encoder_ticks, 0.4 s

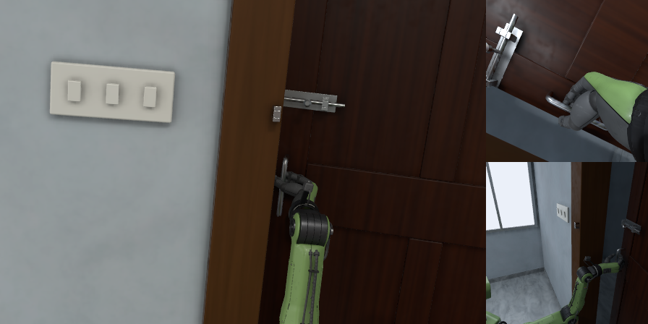R joints 93 47 77 -71 94, 516 -622 1014, 97 -17 18, -17 -98 0, 19, tips 15 30 124, 21 64 126, 4 63 125, -12 64 122. Torso joints 108. Camera -209 568 1369, 56 -80 -23, -80 -59 10
3107,2584,2925,1240,3116,19,15,30,124,21,64,126,4,63,125,-12,64,122,108

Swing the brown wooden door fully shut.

3113,2580,2909,1252,3111,4,15,37,125,21,54,126,4,55,126,-12,55,122,108
